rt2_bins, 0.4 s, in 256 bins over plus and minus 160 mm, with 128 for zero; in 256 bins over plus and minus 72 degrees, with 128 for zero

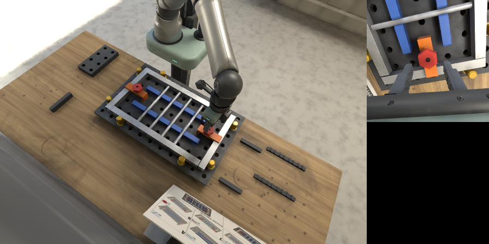R 439 478 147, 0 -2 -100, -99 11 0, 52. Base. Camera 829 557 807, -44 -22 -87, -55 83 7

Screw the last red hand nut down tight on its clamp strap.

1 128 128 128 128 128 128 135 128 128 128
